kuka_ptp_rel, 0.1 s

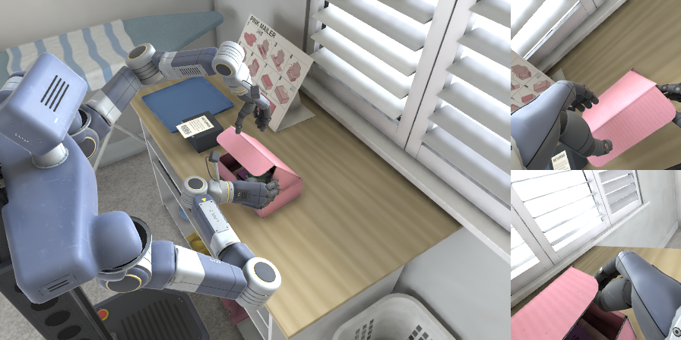R joints 21 60 -96 109 -17 -108 155, 534 -60 894, 85 29 -43, 40 -90 18, 0, tips 15 40 124, 21 54 126, 5 51 125, -12 42 119, -27 49 110. L joints 21 106 -74 73 84 -97 53, 538 67 1006, -29 -2 -96, -96 -1 29, 66, tips 15 -6 124, 21 -87 125, 4 -87 125, -13 -88 121, -27 -90 109. Torso joints 444. Base. Camera 86 -719 1773, 35 60 -72, 86 -52 -1

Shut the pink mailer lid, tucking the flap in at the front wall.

R: SET_index({index_x 0.9, index_y 1.2, index_z 0.2})
R: SET_middle({middle_x 0.0, middle_y 1.1, middle_z 0.1})
R: SET_ring({ring_x -0.1, ring_y 1.5, ring_z -0.1})
R: SET_little({little_x 0.0, little_y 1.3, little_z 0.0})
L: PTP_REL {A1 0.61, A2 -1.93, A3 -0.87, A4 2.06, A5 -1.34, A6 1.22, A7 1.17}
